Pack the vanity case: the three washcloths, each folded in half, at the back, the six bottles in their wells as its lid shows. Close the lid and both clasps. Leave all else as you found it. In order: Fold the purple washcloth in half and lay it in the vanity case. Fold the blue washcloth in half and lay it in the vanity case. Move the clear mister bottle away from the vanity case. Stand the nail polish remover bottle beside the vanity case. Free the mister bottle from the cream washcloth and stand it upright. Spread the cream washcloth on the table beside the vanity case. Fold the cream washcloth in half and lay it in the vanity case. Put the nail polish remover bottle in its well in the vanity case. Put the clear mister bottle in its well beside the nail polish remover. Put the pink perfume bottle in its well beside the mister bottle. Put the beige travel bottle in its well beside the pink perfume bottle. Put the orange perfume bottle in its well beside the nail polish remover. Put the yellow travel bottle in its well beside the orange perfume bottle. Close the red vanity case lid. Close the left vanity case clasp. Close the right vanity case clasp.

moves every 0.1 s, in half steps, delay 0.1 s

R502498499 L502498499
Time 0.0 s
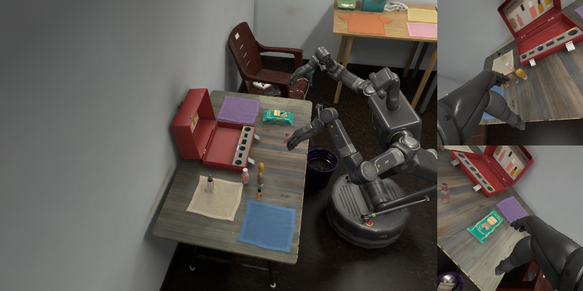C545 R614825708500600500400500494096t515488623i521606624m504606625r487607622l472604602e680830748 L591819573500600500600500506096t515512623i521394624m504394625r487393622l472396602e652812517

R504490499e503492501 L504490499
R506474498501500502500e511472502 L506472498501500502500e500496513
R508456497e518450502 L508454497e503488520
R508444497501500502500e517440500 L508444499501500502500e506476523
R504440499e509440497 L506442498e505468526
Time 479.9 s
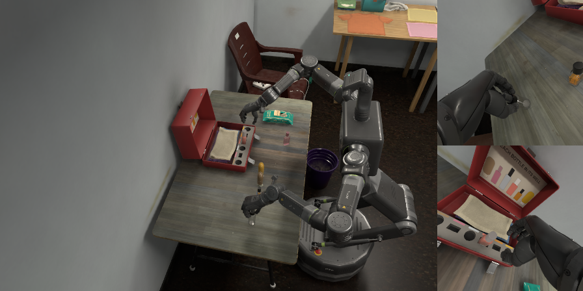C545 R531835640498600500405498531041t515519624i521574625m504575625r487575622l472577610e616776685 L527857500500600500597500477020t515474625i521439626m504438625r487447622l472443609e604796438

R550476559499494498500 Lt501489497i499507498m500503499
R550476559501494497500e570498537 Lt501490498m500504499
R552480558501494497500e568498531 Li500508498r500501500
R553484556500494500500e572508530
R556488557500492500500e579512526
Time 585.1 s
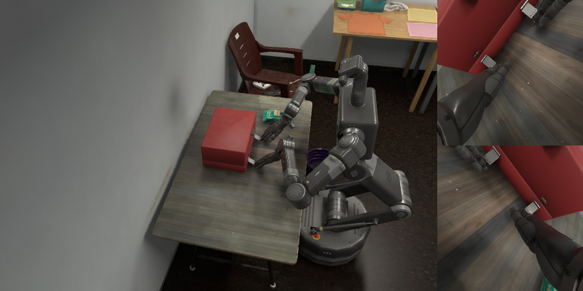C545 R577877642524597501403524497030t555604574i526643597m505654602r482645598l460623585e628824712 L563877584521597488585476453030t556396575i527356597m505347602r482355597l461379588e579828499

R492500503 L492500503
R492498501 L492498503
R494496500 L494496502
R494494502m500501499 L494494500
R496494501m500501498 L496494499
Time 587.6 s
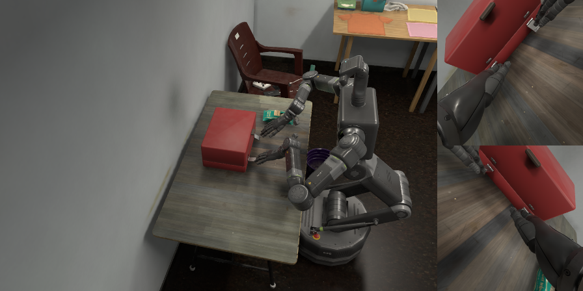C545 R576869642509600500400509497030t555604574i526643597m504653602r482645598l460623585e631821714 L563869584508600496587490452027t556396575i527356597m505352605r482355597l460379588e581827496

R492494503500500506500 L486494503505500507500m499487483
R500500500500500500500 L500500500500500500500m499486483
R502502499500500500500 L502506499499500498500m500487485
Lm500500504
Lm500505510l500501501
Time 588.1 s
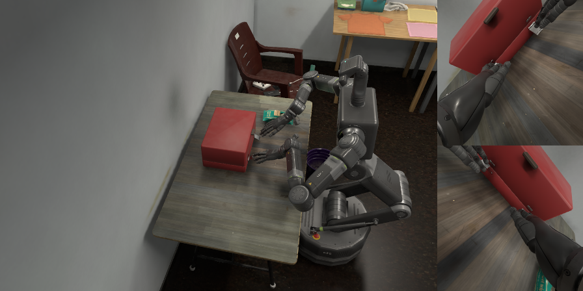C545 R575868642507600500400507497030t555604574i526643597m504653602r482645598l460623585e631821715 L562868585505600498587495452035t556396575i527356597m504338587r482355597l460379588e581827495

Lm501508513l500498497
L502502499
Lm500504506
hold
Lm499502502
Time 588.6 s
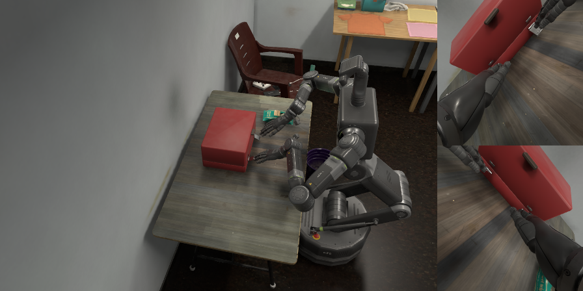C545 R576868642507600500400507497030t555604574i526643597m504653602r482645598l460623585e631821715 L563868585505600498587495452030t556396575i527356597m506347602r482355597l461379588e582827495

hold
Lm498500500
hold
R502498499
hold
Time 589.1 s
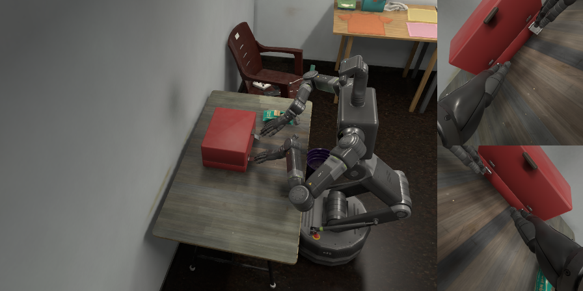C545 R576868642507600500400507497030t555604574i526643597m504653602r482645598l460623585e631821715 L563869585506600498587494452030t556396575i527356597m504347603r482355597l461379588e581827495

Lm500500499
R506500500499500503500 L506496498499498503500
R512504498 L508492499
R516510497500500500500 L514492497
R516518497 L516492497
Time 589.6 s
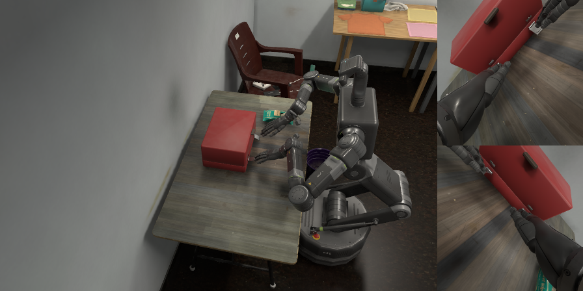C545 R577869642506600500400506497030t555604574i526643597m504653602r482645598l460623585e633822715 L564868585505600497588495453030t556396575i527356597m504347602r482355597l461379588e581827495

R515524495501500497500 L515500495
R511528496 L516508497
R506528498499500498500 L512516498
R502528499499500498500 L506522498
R498522501499500498500 L500524500
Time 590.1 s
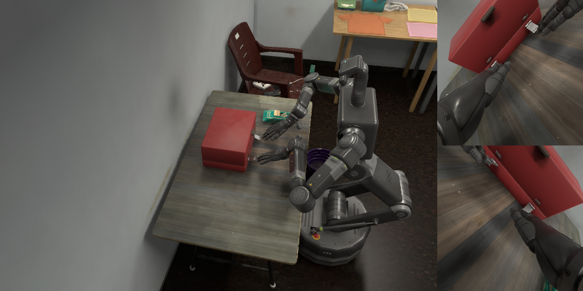C545 R579877641508600500400508497030t555604574i526643597m504653602r482645598l460623585e634826714 L567871584505600497588495453030t556396575i527356597m504347602r482355597l461379588e583829494

R494518502 L496522501
R491512503501500497500 L492516503
R490506501 L490512501
R490500501499500498500 L488508502
R492500503 L488504502
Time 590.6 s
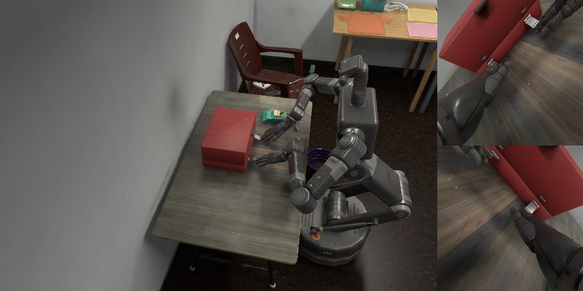C545 R577880642510600500401510497030t555604574i526643597m504653602r482645598l460623585e634827713 L564875584505600497588494453030t556396575i527356597m504347602r482355597l461379588e584830494

R494498502499500498500 L492498503
R496496501 L496496501m500499500
hold
R500498500 Lm500499499
L500498500m500499499
hold
Lm500498498
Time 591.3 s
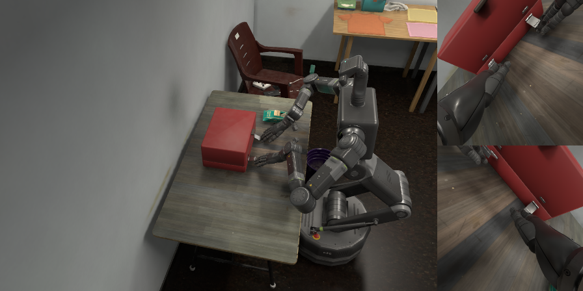C545 R576880642511599500401511497030t555604574i526643597m504653602r482645598l460623585e633826713 L563875585505600497588494453030t556396575i527356597m504347603r482355597l461379588e584830495

hold
L500498500m500498497
R499500498 Lm500498497
L500498500m500498498
Lm500499499
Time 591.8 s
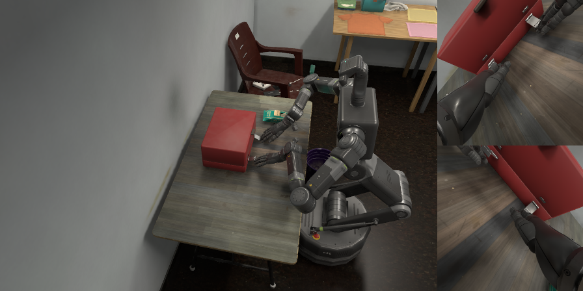C545 R576880642511599500401511497030t555604574i526643597m504653602r482645598l460623585e633826713 L563876585505600497588494453030t556396575i527356597m505346601r482355597l461379588e584830495

Lm500500499
hold
L500496500m500500499
L498492501m500500501
L498488501m500501501
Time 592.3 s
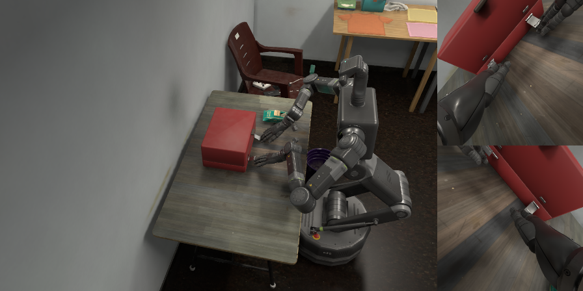C545 R576880642511599500401511497030t555604574i526643597m504653602r482645598l460623585e633826713 L563875585505600497588494453030t556396575i527356597m505347602r482355597l461379588e583830495

L498486501m499500500
L498488501503500501500m499499499
L498488501m499499499l500501501
L500488500501500502500m500499499l499498497
L498488501501500504500m500499499
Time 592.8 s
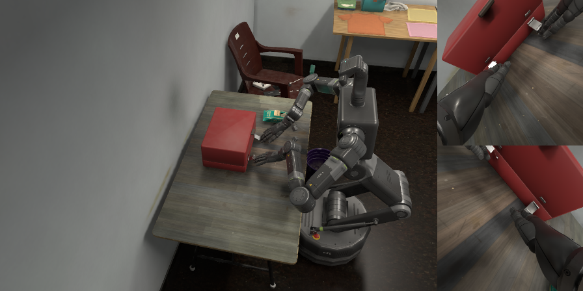C545 R576881642511599500401511497030t555604574i526643597m504653602r482645598l460623585e633826713 L562873585504600498588495453030t556396575i527356597m504347602r482355597l461380589e583829495

L498490501m500498498
L496490501501500502500
L496490501501500502500
L496490501501500502500
L496490501501500504500
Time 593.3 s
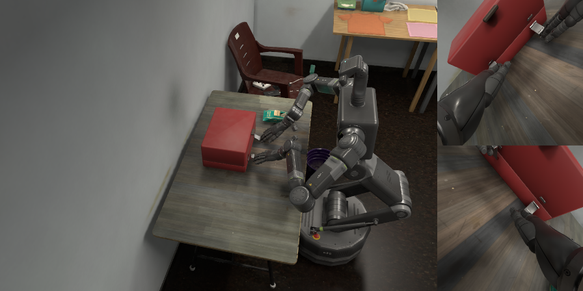C545 R576881642511599500401511497030t555604574i526643597m504653602r482645598l460623585e633826713 L561871585502600499588497452030t556396575i527356597m504346601r482355597l460379588e582829495

L494492502
L492492503
L492492501503500501500
L492494501503500503500
L492496501e496492499
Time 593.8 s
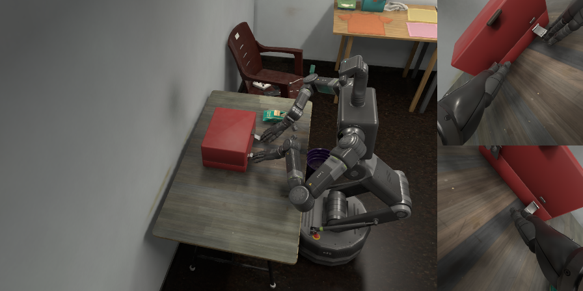C545 R576881642511599500401511497030t555604574i526643597m504653602r482645598l460623585e633826713 L558869586500600500588500452030t556396575i527356597m504346601r482355597l460379588e582828495

L494498502501500502500m500501501
L494498502501500502500m500501501
L496500501501500504500
L494500502
L494502502501500502500
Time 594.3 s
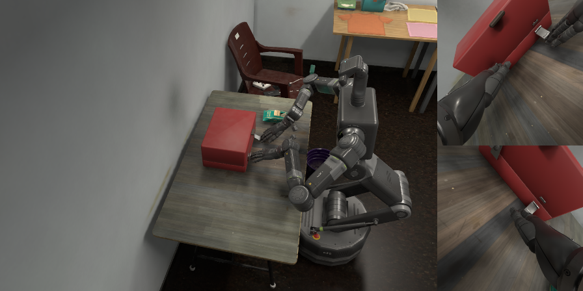C545 R576881642511599500401511497030t555604574i526643597m504653602r482645598l460623585e633826713 L556869586498600501588502452030t556396575i527356597m504347602r482355597l460379588e582827495

L496500501501500502500
hold
Lm500498498
hold
Lm500498497
R500498500502500499500
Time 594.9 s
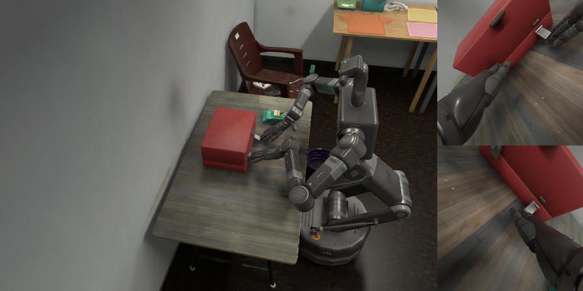C545 R576880642511599500401511497030t555604574i526643597m504653602r482645598l460623585e633826713 L556869587497600501588503452029t556396575i527356597m505348604r482355597l460379588e582827495

R499498503501500497500 Lm499497497
R497498503501500497500 Lm499498497
R494498502 Lm499497496
R492498501
R492496503 Lm499498497
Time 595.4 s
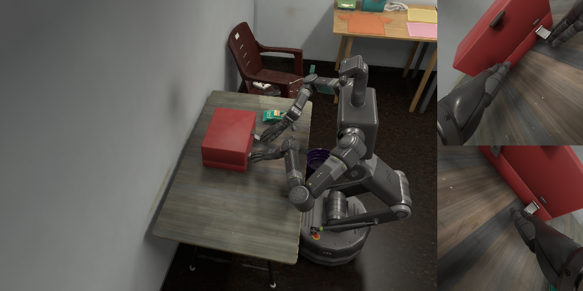C545 R575881642512599501401512497029t555604574i526643597m505651604r482645598l460623585e632826712 L556869587497600501588503452029t556396575i527356597m505348603r482355597l460379588e582827495

R492496503 Lm499497496
R504498499 L500498500m499498498
hold
Rm499503497
Rm499503497 Lm499497497
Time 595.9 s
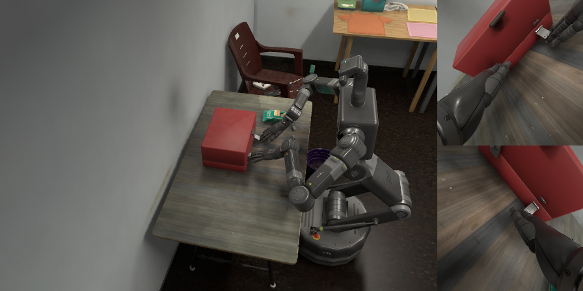C545 R575881642512599501401512497029t555604574i526643597m504652603r482645598l460623585e632826712 L556869587497600501588503452029t556396575i527356597m505348603r482355597l460379588e582827495

R500498500 Ll500501501
Rm499503496 Lm499496496l500498497
Lm499496495
R501494502
R501494502499500503500
R503492501 Lm498495494
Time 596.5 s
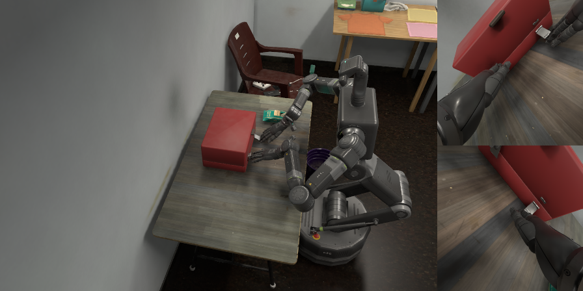C545 R575880642513599501401513497029t555604574i526643597m505652603r482645598l460623585e632826712 L556869587497600501588503452029t556396575i527356597m505348604r482355597l461380588e582827495

R504490499 Lm498495493
R504488499
R504488499 Lm499495493
R504488499m499505494 Lm499495492
R504488499 Lm499495492
